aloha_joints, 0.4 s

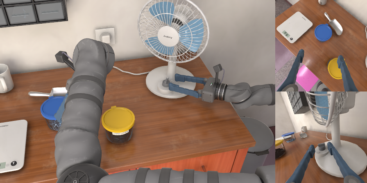R joints 17 40 -47 104 -38 -30 -86, 631 -165 64, 95 31 -11, 31 -95 0, 48. L joints 78 42 -74 91 -147 96 19, 682 245 178, 44 0 -90, 1 -100 0, 124. Camera 82 585 801, 54 -53 -65, -71 -71 -1
[1.360, 0.736, -1.296, 1.591, -2.566, 1.678, 0.330, 1.00, 0.288, 0.693, -0.814, 1.808, -0.656, -0.525, -1.496, 0.39]

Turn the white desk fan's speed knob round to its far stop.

[1.360, 0.737, -1.296, 1.591, -2.566, 1.678, 0.330, 1.00, 0.380, 0.614, -0.838, 1.669, -0.665, -0.473, -1.508, 0.39]
